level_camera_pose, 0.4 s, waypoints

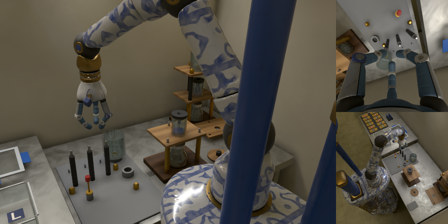R -221 439 811, 1 100 0, -91 1 41, 26, tips 0 -22 145, 17 9 145, -18 10 145. Base. Camera 676, 1 43 90, 100 -3 0
R445610453501600500409501541026t500500500i500500500m500500500 B500500500

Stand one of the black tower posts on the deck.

R426622445500600499404500528029t500499502i503502502m498502502
